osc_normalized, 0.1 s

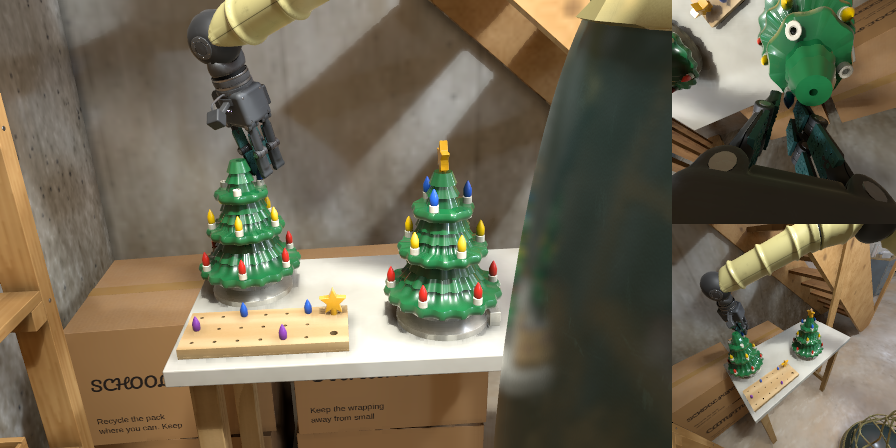R 955 -17 240, 12 -29 -95, 94 35 1, 20. Base. Camera -21 276 504, 85 -37 -36, -42 -91 -6

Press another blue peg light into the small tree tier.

[-0.007, -0.002, 0.102, 0.000, -0.002, 0.042, 0.65, 0.000, 0.000, 0.000]
